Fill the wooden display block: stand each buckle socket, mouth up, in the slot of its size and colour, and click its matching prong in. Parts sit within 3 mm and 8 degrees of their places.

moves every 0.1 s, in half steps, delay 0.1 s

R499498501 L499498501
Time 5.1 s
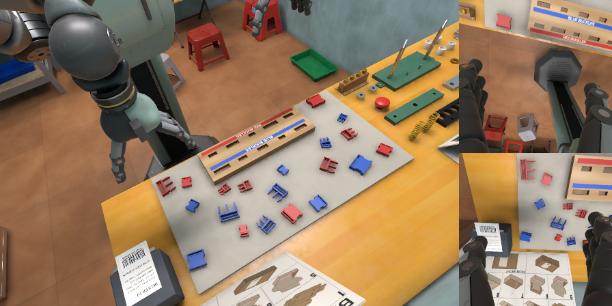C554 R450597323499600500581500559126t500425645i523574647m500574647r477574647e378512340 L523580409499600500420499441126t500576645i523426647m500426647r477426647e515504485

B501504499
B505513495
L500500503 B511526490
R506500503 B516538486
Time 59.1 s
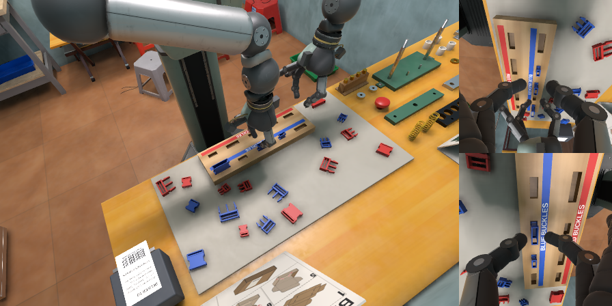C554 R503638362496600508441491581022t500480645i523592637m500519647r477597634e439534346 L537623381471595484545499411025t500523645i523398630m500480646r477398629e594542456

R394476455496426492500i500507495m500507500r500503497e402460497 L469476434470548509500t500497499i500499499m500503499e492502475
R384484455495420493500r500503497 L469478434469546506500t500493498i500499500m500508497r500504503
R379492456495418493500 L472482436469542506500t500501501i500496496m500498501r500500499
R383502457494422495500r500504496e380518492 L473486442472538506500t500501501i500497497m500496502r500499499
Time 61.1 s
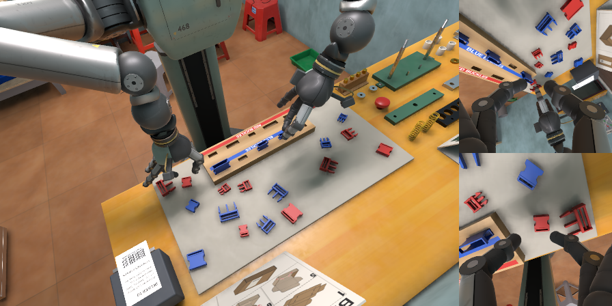C554 R452642341500600500401500485037t500472645i523603629m500527647r477600632e385539342 L522617350450582473490463408021t500520645i523398629m500481647r477397629e588544439

hold
R499518504
R499538504
R500546503 L499500502
R500544503497498500500e511532486
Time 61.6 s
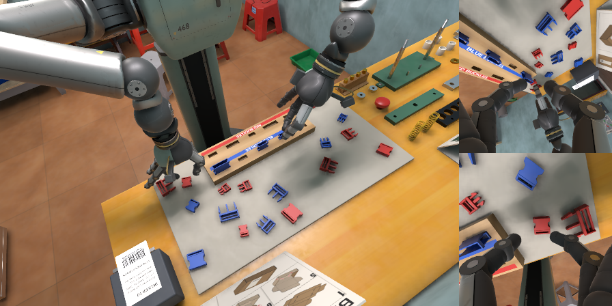C554 R452646341500600500401500485037t500472645i523603629m500527647r477600632e386542341 L522617350450582473490463408021t500520645i523398629m500481647r477397629e588544439

R499530502e506532489
R500516503500500500500e501524493
R505506504
R512502504
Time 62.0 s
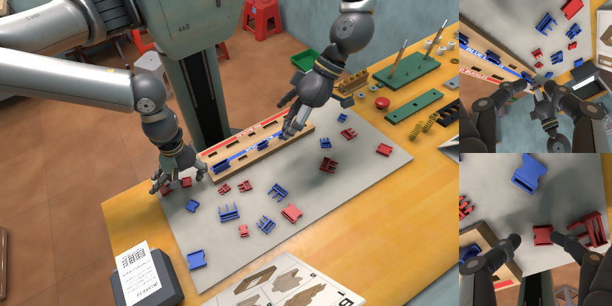C554 R452653341500600500401500484037t500472645i523603629m500527646r477600632e387547339 L522617350450582473490463407021t500520645i523398629m500481647r477397629e588544439

R516502505
R516500505
R511494506m500495500
R505486504m500493500
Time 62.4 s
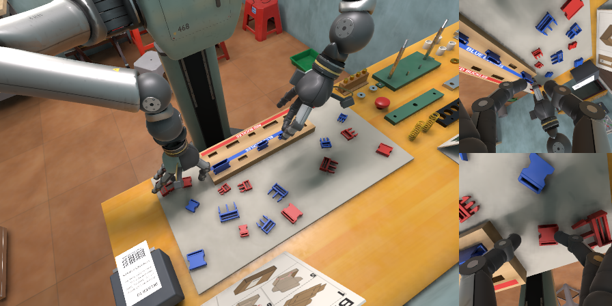C554 R455652341499600500401499484043t500472645i523603629m500532647r477600632e390547338 L522617350450582473490463408021t500520645i523398629m500481647r477397629e588544439

R497476503
R493472502m500499500
R487476500
R484484497m500501500
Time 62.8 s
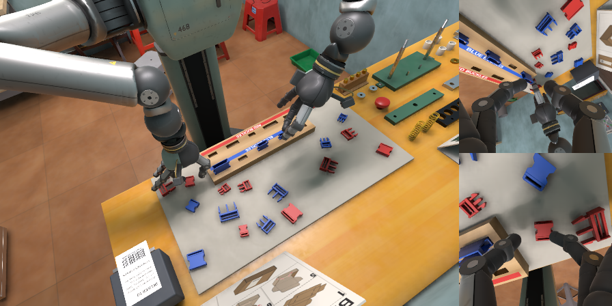C554 R455649342500600500401500484036t500472645i523603629m500526647r477600632e388546339 L522617350450582473490463407021t500520645i523398629m500481647r477397629e588544439

R490492500
R496496502
hold
hold
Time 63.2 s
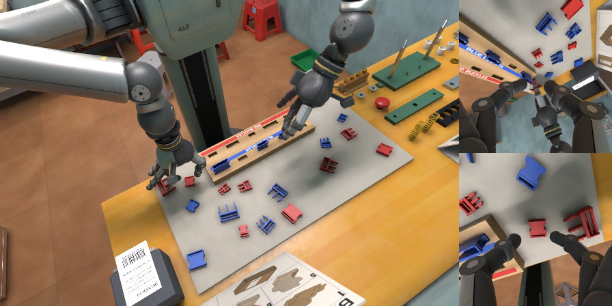C554 R453647341500600500401500484037t500472645i523603629m500527647r477600632e386545340 L522617350450582473490463407021t500520645i523398629m500481647r477397629e588544439

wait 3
R497516500 L500498503
R496532499500498500500
R497534500
R499528502
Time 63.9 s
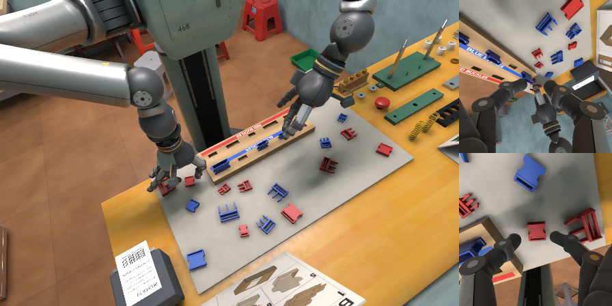C554 R452650341500600500401500483037t500472645i523603629m500527647r477600632e386547340 L522617350450582473490463408021t500520645i523398629m500481647r477397629e588544439

R497520503 L500496503
R497512503t500501500m500498500r500503497
R500504503t500505500m500495500
Rt500508500m500494500 L500498503498502499500
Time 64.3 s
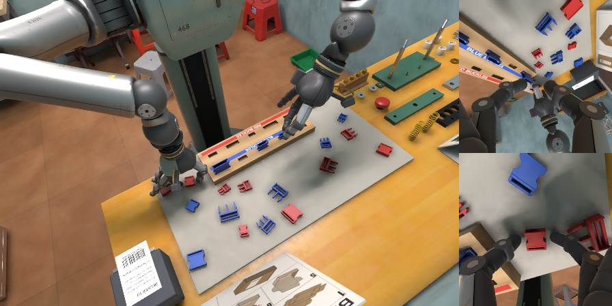C554 R452655341500600500401500483037t500472645i523603629m500527647r477599632e387549339 L522617350450582473490463408021t500520645i523398629m500481647r477397629e588544440

Rt500504500m500495500 L500498503497506497500
Rt500504500m500494500 L500498503496506499500
Rt500504500 L502498501496506499500
Rt500504500 L502498501494508498500
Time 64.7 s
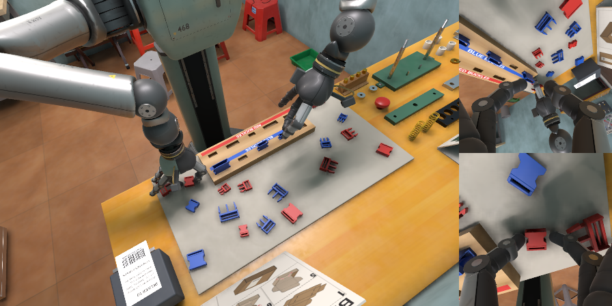C554 R452655341499600500401499483030t500477645i523603629m500526647r477599632e387549339 L522617350450582473487462409021t500520645i523398629m500481647r477397629e588544440

R502500504t500504500m500493499 L499498502495510496500
R502498504 L500498503495510496500
R502492501t500499500m500498499 L500498503494510498500
R499486502t500505498i500499501m500491497r500503498 L500496503493510497500
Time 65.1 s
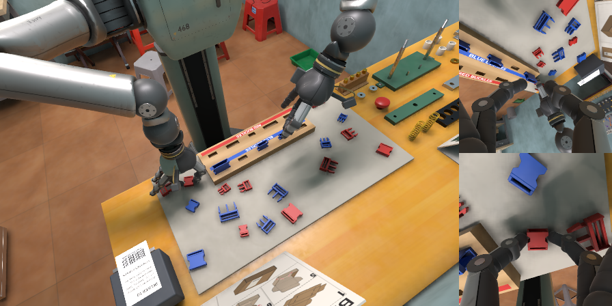C554 R452655341499600500401499483025t500480645i523603629m500524647r477599632e387549339 L523617350450582473480459411021t500520645i523398629m500481647r477397629e588543440

R490478497t500512496i500496503m500483494r500499500 L500496503493510497500
R481474492t500516494i500493506m500477492r500496503 L500496503493510497500
R474468487500506500500i500493505m500479492r500494505 L500498503493512497500
R471464484500516500500t500515494i500494505m500478492r500494505e469484516 L500498503494512495500
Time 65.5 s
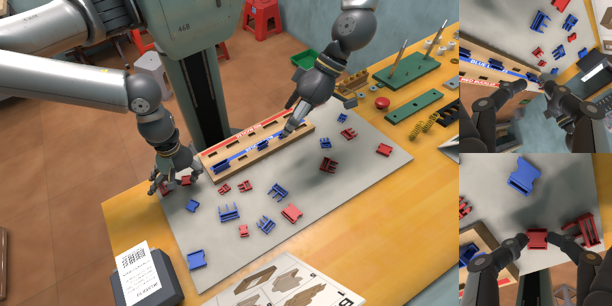C554 R450651340500600500401500483022t500481645i523599632m500521646r477598633e384548340 L523616350449582472473454415021t500520645i523398629m500481647r477397629e588543440

R471458479500540500500t500492503i500506495m500509505r500506495e468482518 L500498503494512495500
R471452479500564500500r500506494 L500496503491512495500
R481464485501554498500i500506495r500507494 L500498503494508498500
R494484495t500495502i500503497r500504496
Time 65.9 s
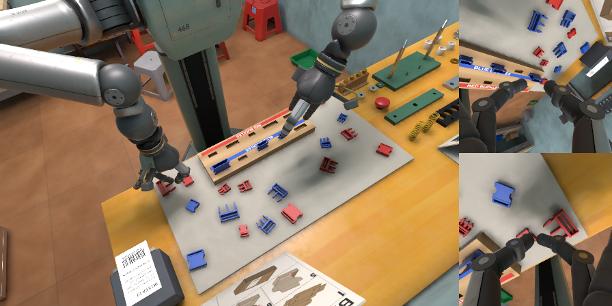C554 R444642335500600500401500512007t500487643i523600632m500512645r477598633e375545344 L523616350450582472463451421021t500520645i523398629m500481647r477397629e588542440

hold
hold
Ri500503497
R502496504500496500500t500498500m500502500 L500498503498502499500
